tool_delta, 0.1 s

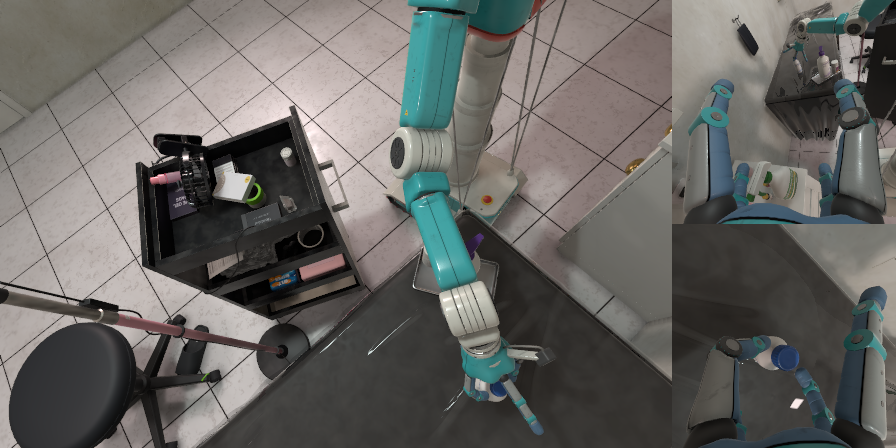R 159 746 -15, 29 81 -50, -86 -1 -50, 43, tips 0 -28 123, 92 0 112, 0 28 123, -92 0 112. L 634 432 636, -43 41 -80, -90 -30 33, 126, tips 0 73 123, 73 0 123, 0 -73 123, -73 0 123. Camera 1677, -16 91 39, 98 18 0

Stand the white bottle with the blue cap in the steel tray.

R500500500500500500481t500512500i504500497m500488500r496500497 L500500500
